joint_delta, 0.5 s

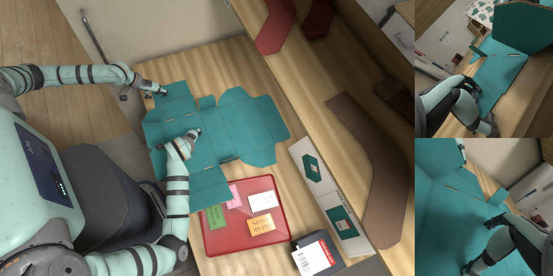R joints 33 17 -52 92 36 -74 52, 439 18 13, 3 1 -100, 85 53 3, 81, tips 13 -10 102, 18 89 104, 3 90 106. L joints 4 46 -22 103 57 -48 11, 427 282 2, 13 -6 -99, -89 44 -14, 30, tips 13 -10 91, 13 -69 91, 5 -37 62. Torso joints 348. Base. Camera 281 -315 912, 23 33 -92, 85 -53 2

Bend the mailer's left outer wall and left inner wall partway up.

R503494495475505511493491t503503501i500500500m501498501 L492492504483494576449499t500500500i500500499m500500500 B500500500
